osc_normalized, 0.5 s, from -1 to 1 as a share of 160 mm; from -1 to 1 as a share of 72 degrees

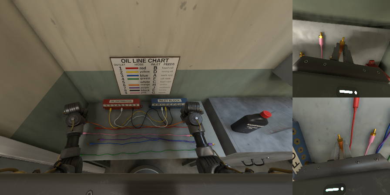R 491 -295 44, 6 -8 -100, -96 -27 -4, 12. L 477 466 59, 9 18 -98, 99 -12 7, 12. Base. Head 0 50. Camera 127 1 771, 64 0 -77, 0 -100 0

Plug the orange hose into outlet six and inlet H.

[0.109, 0.003, 0.181, -0.020, -0.013, 0.403, 1.00, 0.151, -0.681, 0.091, 0.027, 0.013, -0.430, 1.00, 0.000, 0.000, 0.000, 0.000, 0.000]
